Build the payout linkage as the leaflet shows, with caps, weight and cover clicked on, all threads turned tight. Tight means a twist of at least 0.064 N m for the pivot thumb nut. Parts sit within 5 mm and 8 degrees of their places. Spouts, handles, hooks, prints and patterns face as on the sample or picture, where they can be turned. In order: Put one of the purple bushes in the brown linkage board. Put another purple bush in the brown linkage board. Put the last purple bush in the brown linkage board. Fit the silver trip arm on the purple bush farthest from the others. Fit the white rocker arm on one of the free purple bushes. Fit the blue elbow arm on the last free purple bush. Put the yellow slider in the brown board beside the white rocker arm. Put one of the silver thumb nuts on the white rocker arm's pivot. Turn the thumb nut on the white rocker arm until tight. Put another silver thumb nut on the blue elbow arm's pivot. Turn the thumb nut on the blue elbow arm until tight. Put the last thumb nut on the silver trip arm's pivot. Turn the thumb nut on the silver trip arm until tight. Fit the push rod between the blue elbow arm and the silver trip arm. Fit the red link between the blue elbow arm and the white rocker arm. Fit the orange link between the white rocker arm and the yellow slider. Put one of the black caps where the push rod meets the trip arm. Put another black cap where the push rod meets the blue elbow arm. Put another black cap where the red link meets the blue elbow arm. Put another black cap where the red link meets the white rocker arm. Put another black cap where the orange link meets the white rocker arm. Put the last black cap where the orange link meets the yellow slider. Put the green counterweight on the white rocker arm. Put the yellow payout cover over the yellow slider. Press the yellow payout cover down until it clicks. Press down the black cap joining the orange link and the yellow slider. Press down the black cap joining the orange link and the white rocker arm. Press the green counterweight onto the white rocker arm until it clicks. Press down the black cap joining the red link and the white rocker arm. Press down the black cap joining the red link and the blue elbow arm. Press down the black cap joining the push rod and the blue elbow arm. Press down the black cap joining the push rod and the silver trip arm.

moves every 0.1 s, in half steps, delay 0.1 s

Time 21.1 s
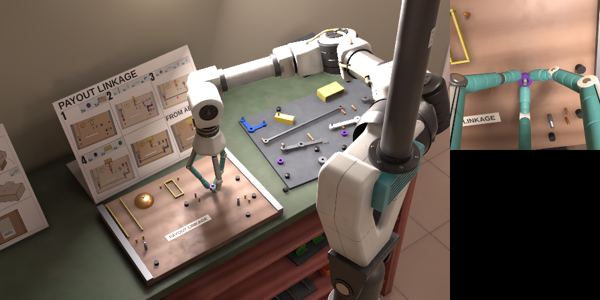C545 R475838565500600500599500489012t500488699i510507699m488506699e558751593

R501512499
hold
R500504497
hold
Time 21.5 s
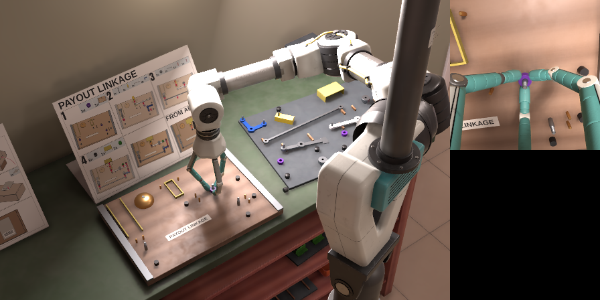C545 R475840565500600500599500489012t500488699i510507699m488506699e558752592

Rt499508498i486494495m517492494
hold
hold
Rt500505498i492497497m509496496
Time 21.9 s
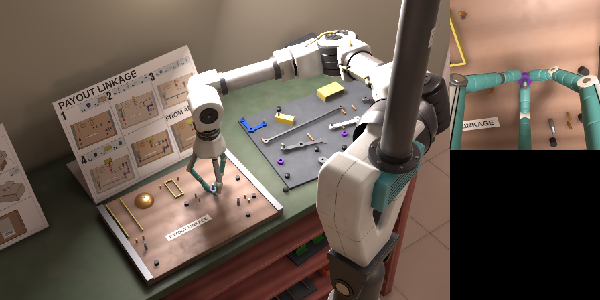C545 R475841565500600500599500489012t500488699i510506699m488507700e558752592

Rt500501500i499500500m501499500
Rt500499500i501501500m499500500
Rt500498500i501501500m499500500
Rt500498500i501501500m498501500
